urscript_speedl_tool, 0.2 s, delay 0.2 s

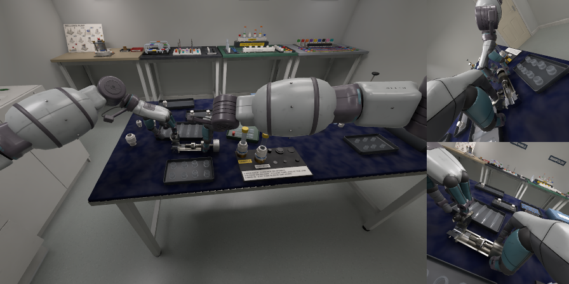R -34 457 531, -20 98 -1, -5 0 100, 24, tips 22 28 153, 22 88 155, 9 56 78. L -195 430 559, 18 97 15, -98 18 -5, 17, tips 22 -31 153, 23 -84 155, 8 -54 92. Base. Head -1 40. Camera 496, 0 64 76, 100 0 0

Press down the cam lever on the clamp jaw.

speedl(in_tool([0.000, 0.000, 0.000, 0.00, 0.00, 0.00]), a=5) # right
rq_move(236) # right
set_thumb([0.000, 0.000, 0.000]) # right
set_index([0.000, 0.000, 0.000]) # right
set_middle([0.000, 0.000, 0.000]) # right
speedl(in_tool([-0.013, -0.009, -0.074, 0.00, 0.00, 0.00]), a=5) # left
rq_move(217) # left
set_thumb([0.000, 0.000, 0.000]) # left
set_index([0.000, 0.000, 0.000]) # left
set_middle([0.000, 0.000, 0.000]) # left
set_base([0.000, 0.000, 0.00])
set_head([0.00, 0.00])
